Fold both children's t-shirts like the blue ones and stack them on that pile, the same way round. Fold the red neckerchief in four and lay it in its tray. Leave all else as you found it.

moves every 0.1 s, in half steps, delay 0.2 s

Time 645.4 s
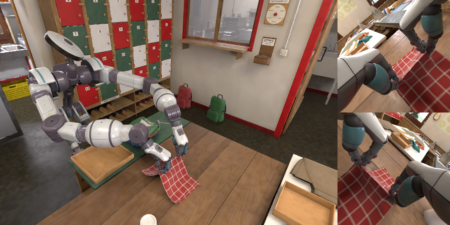C530 R498695431503600499593497465000t521544654i530563655m505561655e358649453 L522695460502600497448503585000t521452653i529436655m506440654e469644592

R494440499e494472493 L494440499
R489442500500500500500e491474490 L489442500
R486444498e483476488 L486444498
R479444493e482474486 L480444496
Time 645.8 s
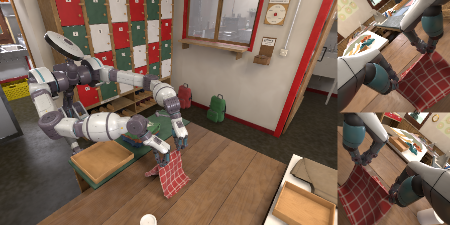C530 R497682431503600498593496465000t521544654i530563655m505561655e357643451 L520682460502600497448504585000t521452653i529436655m506440654e469638592

R473446493e477478483 L473448493
R469454491e471482481 L469454491
R471462492e475484483 L472460490
R479472493 L479474493
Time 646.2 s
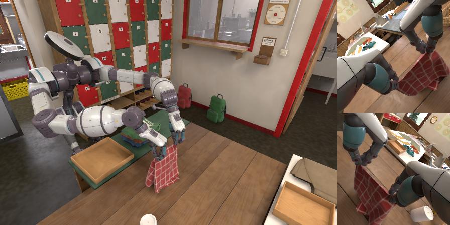C530 R492671430504600498593496465000t521544654i530563655m505561655e353638448 L515671459502600497448504585000t521452653i529436655m506440654e470632592

R487482494 L486484496
hold
L500498500
hold
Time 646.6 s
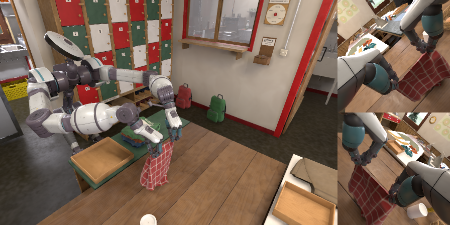C530 R487665429503600498593496465000t521544654i530563655m505561655e349635445 L511666458502600497448504585000t521452653i529436655m506440654e470629592

hold
hold
hold
hold
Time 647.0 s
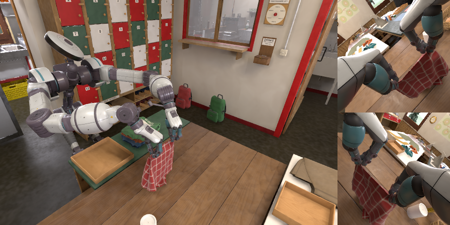C530 R488666429503600498593496465000t521544654i530563655m505561655e349635445 L511666458502600497448503585000t521452653i529436655m506440654e470629592

Rt502520493i499488495m501495497
Rt502511496i500497499m501503499
Rt501495499i500514502m500518501
Rt501486499i500523501m500522500
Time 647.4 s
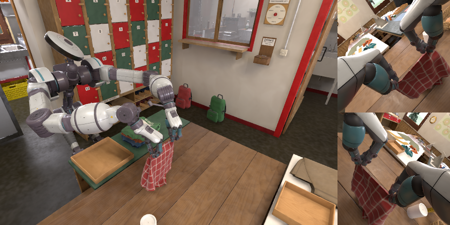C530 R488666429503600498593496465000t521544654i529563655m505562655e349635445 L511666458502600497448503585000t521452653i529436655m506440654e470629592

Rt500482500i500523499m500517499
Rt500487500m500511499
Rt500495500i500505499
hold
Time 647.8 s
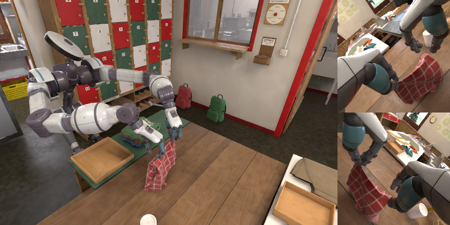C530 R488666429503600498593496465032t521531653i530585655m506583654e349635445 L511666458502600497448503585000t521452653i529436655m506440654e470629592

Ri500499500
hold
hold
hold
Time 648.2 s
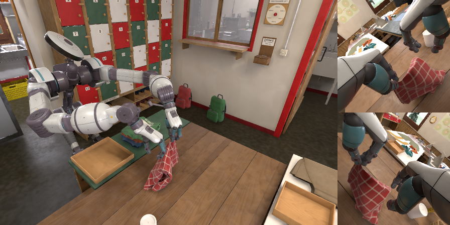C530 R488666429503600498593496465038t522529653i530587655m505587654e349635445 L511666458502600497448503585000t521452653i529436655m506440654e470629592

hold
hold
R498498499
R492488492
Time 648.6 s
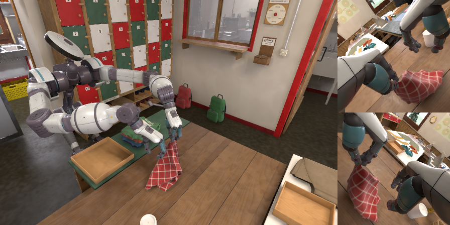C530 R488666429503600498593496465038t522529653i530587655m505587654e349635445 L511666458502600497448503585000t521452653i529436655m506440654e470629592

R488478486
R491482490
hold
hold
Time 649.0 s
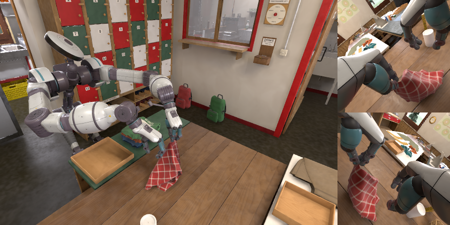C530 R486663427503600498593496465038t522529653i530587655m505587654e348634444 L511666458502600497448503585000t521452653i529436655m506440654e470629592

hold
R493498495 L500492500498500499500
R482492490501500498500 L497480501498498499500
R469486482 L495462502499496497500
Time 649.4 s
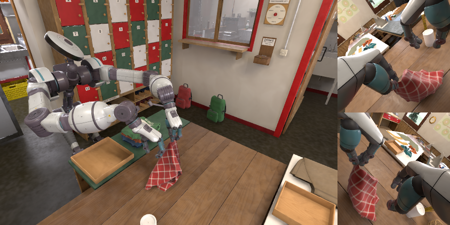C530 R486663427503600498593496465038t522529653i530587655m505587654e348634444 L512666458502600497448503585000t521452653i529436655m506440654e470629592

R456482475499500497500 L493446501499494497500e499468502
R445480470499502497500 L491434501496492498500e500462500
R437480464 L489426500496490498500e498460499
R434484465501502498500 L486426498499490497500e494462498
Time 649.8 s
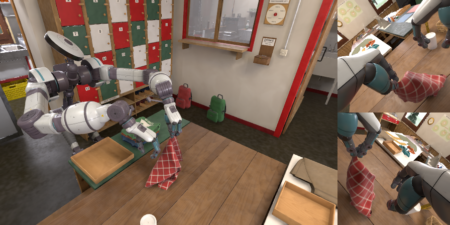C530 R479659423505600498593495464038t522529653i530587655m505587654e342634441 L511657458503600496445506583000t521452653i529436655m506440654e470626592

R436484466501502498500 L485424496499490497500e493460491
R437490469501502498500 L483426495497490497500e493462495
R438496471 L483430495496490498500e493464491
R437498475499500497500 L479428493497492497500e491464490
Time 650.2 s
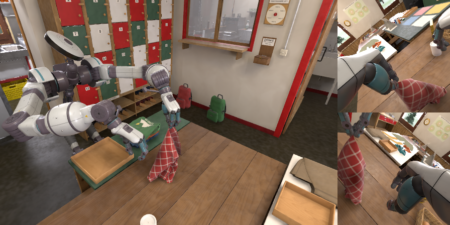C530 R465656416507600497593493463038t522529653i530587655m505587654e328634435 L508641458505600494439508579000t521452653i529436655m506440654e469618592

R434498480497498497500 L475430492497492497500e490464487
R427502488499498497500 L470430489495492496500e490464487
R424502494500498496500 L469430487495492496500e488462488
R424506500500498496500 L465432485497492497500e485462480
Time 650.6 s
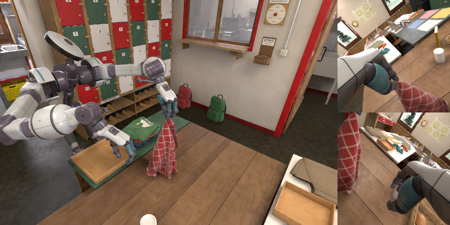C530 R452656411509600496593490463038t522529653i530587655m505587654e314636431 L503626456508599491434512574000t521452653i529436655m506440654e467610590

R424508504 L464436482497492497500e483460479
R430508507501498498500 L465440481497494497500e483464479
R440510509501498498500 L470452485497494497500
R457506510501498498500 L477466488
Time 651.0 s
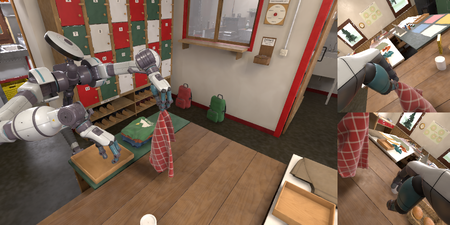C530 R436657411512599495593487464038t522529653i530587655m505587654e297638428 L496612453511599489431516570000t521452653i529436655m506440654e464602586

R473506506500498500500 L486480492499498497500
R490504502 L495490496
hold
hold
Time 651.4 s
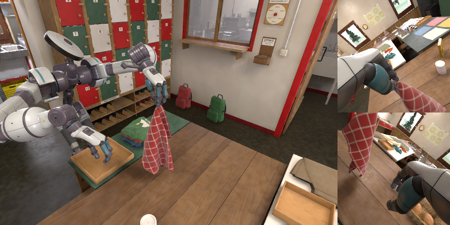C530 R428658412514599495593485466038t522529653i530587655m505587654e286640427 L492606450513598488429518568000t521452653i529436655m506440654e462598583

hold
hold
hold
hold
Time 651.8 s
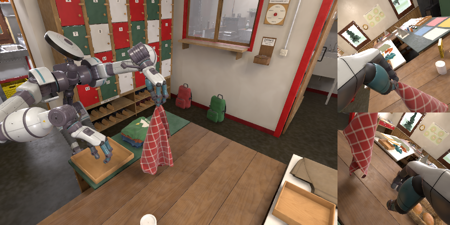C530 R428658412513599495593486466038t522529653i530587655m505587654e285640427 L492606450513598488429518568000t521452653i529436655m506440654e462597583

hold
hold
hold
hold
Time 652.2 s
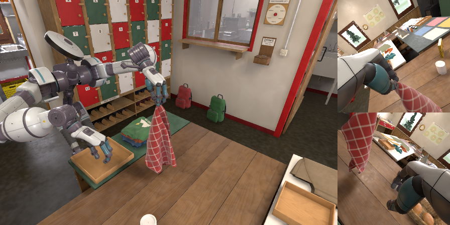C530 R428658412513599495593486466038t522529653i530587655m505587654e285640427 L492605450513598488429518568000t521452653i529436655m506440654e462597583

hold
hold
hold
hold
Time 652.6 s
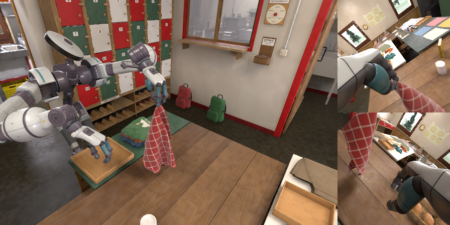C530 R428658412513599495593486466038t522529653i530587655m505587654e285640427 L492605450513598488429518568000t521452653i529436655m506440654e462598583

hold
hold
hold
hold
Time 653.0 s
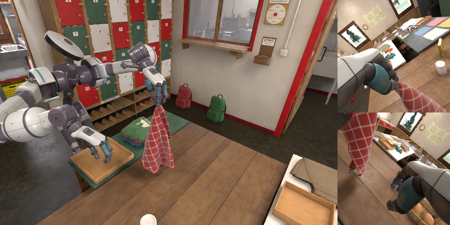C530 R428658412513599495593486466038t522529653i530587655m505587654e285640427 L492606450513598488429518568000t521452653i529435655m506440654e462598583

hold
hold
hold
hold
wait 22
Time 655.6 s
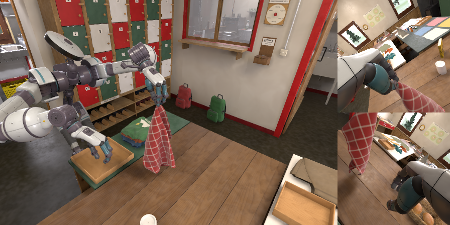C530 R428658412513599495593486466038t522529653i530587655m505587654e285640427 L492605450513598488429518568000t521452653i529435655m506440654e462597583

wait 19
R500494500 L500494500e501510494
R500480500e507512503 L499480502e500522485
R500464500e517518507 L497466501e498524475
R500454500500500500500e519512511 L497452501e493514471
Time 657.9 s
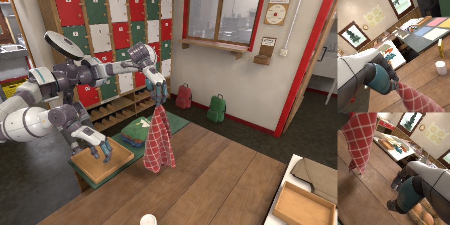C530 R428657412513599495593486466038t522529653i530587655m505587654e285640427 L492604450513598487429518568000t521452653i529435655m506440654e462598583

R500444500e519496511 L500444500498498499500e490500472
R499450502e516488509 L499450502e490490478
R499456502498500499500e514486508 L499458502e488486482
R500462500e509484508 L500462500e489484484
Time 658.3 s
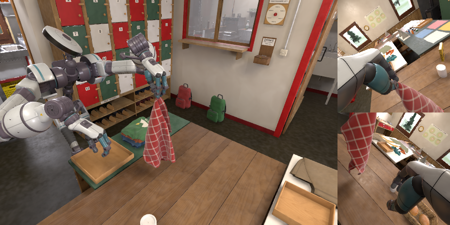C530 R428647412514599495593485466038t522529653i530587655m505587654e289641429 L491594450513598486429519568000t521452653i529435655m506440654e461601577

R500462500e509480508 L499462497e487482484
R500462500e511478509 L498460499e487480486
R500458500e510476511 L500458500e487478486
R500456500e512474512 L500456500e484476482
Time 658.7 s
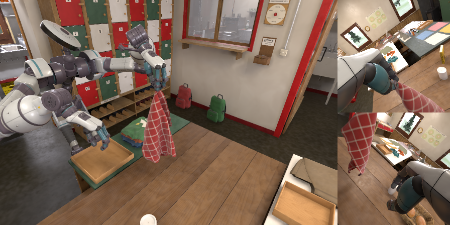C530 R428638412514599495593485466038t522529653i530587655m505587654e292638431 L491585451513598487429519568000t521452653i529435655m506440654e458598574

R499458502e513478514 L500460500e482480481
R500468500e513482516 L501468498e482486481
R503480499502500501500e512486518 L502482496502500501500e479494482
R503500499501500503500e513506514 L503502497e482512481
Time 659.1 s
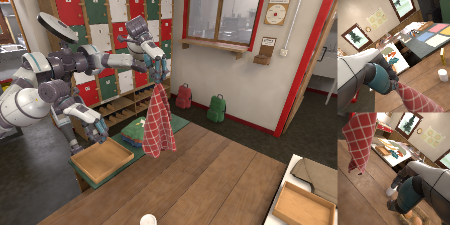C530 R427629412514599495593485466038t522529653i530587655m505587654e294633434 L491576451513598486429519568000t521452653i529435655m506440654e455593571

R501508498e509514508 L503510497e491516485
hold
hold
hold
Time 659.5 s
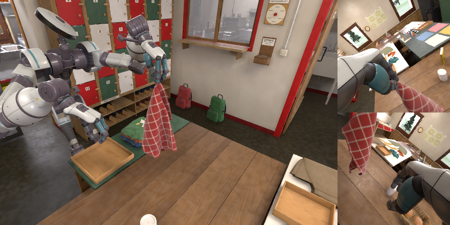C530 R428629412513599495593486466038t522529653i530587655m505587654e296633437 L492577450512598487429518568000t521452653i529435655m506440654e452595567

hold
B504503500
B512509500
B523517500
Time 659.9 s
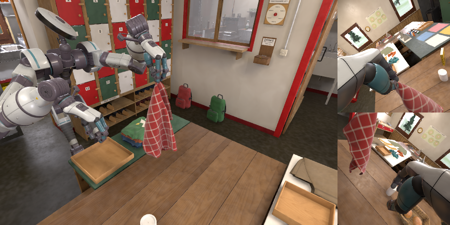C530 R428628412513599495593486466038t522529653i530587655m505587654e296633436 L492576450513598487429518568000t521452653i529435655m506440654e452594567

B532524500
B539530501
B543533501
B544533501
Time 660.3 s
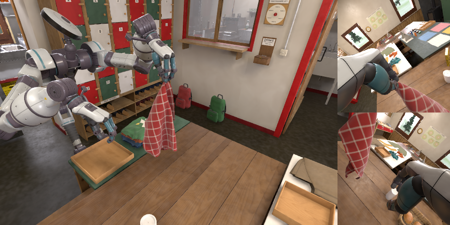C530 R440628411514599495593485466038t522529653i530587655m505587654e306633436 L504575449514598487429518568000t521452653i529435655m506440654e462594566

B542531500
B537528500
B530522500
B521515500
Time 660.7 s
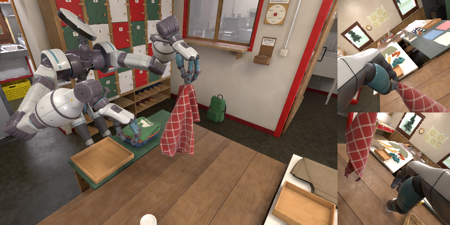C530 R464629410513599495593486466038t522529653i530587655m505587654e330633434 L528576448513598487428518568000t521452653i529435655m506440654e485594565

B510507500
hold
hold
hold
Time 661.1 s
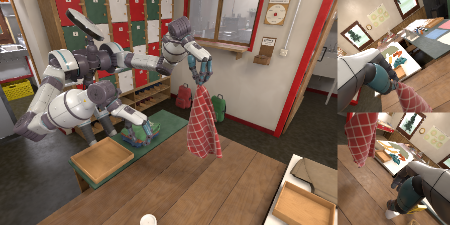C530 R475629409513599495593486466038t522529653i530587655m505587654e342633433 L539577447512598488428518568000t521452653i529435655m506440654e497594564

hold
hold
hold
hold
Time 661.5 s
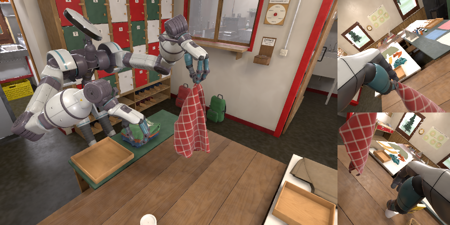C530 R472628410514599495593486466038t522529653i530587655m505587654e341633433 L536575448513598487429518568000t521452653i529435655m506440654e496594564

hold
hold
hold
hold
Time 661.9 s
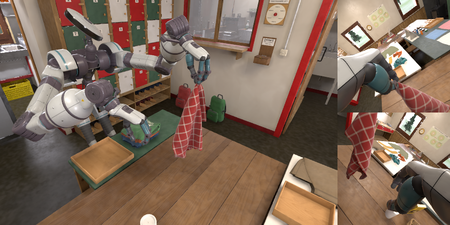C530 R473628410513599495593486466038t522529653i530587655m505587654e341633433 L537575448513598487429518568000t521452653i529435655m506440654e497594564

hold
hold
hold
hold
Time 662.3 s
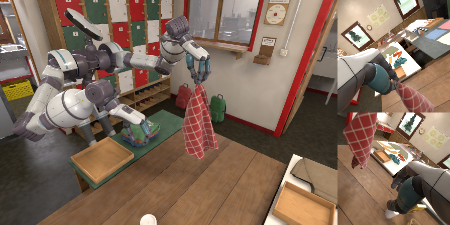C530 R473628409513599495593486466038t522529653i530587655m505587654e341633433 L537576447513598487429518568000t521452653i529435655m506440654e497594564

hold
hold
hold
hold
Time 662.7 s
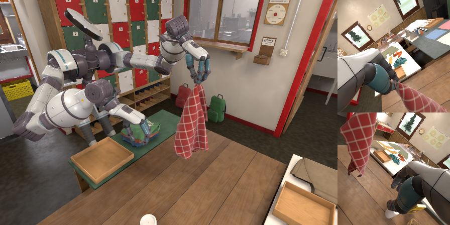C530 R473628410513599495593486466038t522529653i530587655m505587654e341633433 L537576448513598487429518568000t521452653i529435655m506440654e497594564

hold
hold
hold
hold
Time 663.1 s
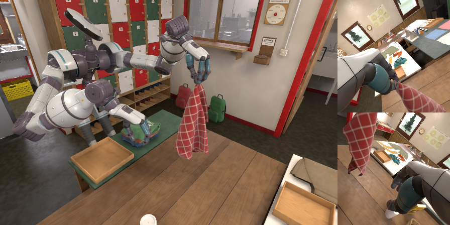C530 R473628410513599495593486466038t522529653i530587655m505587654e341633433 L537576448513598487429518568000t521452653i529435655m506440654e497594564

hold
hold
hold
hold
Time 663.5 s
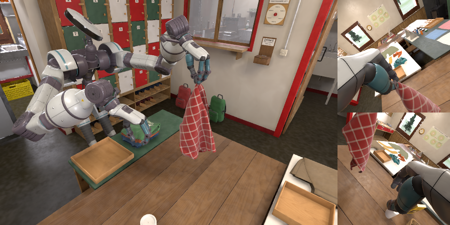C530 R473628410513599495593486466038t522529653i530587655m505587654e341633433 L537576448513598487429518568000t521452653i529435655m506440654e497594564

hold
hold
hold
hold
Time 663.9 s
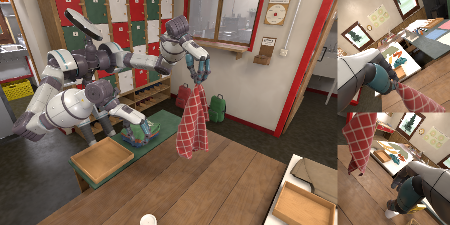C530 R473628410513599495593486466038t522529653i530587655m505587654e341633433 L537576448513598487429518568000t521452653i529435655m506440654e497594564

hold
hold
hold
hold
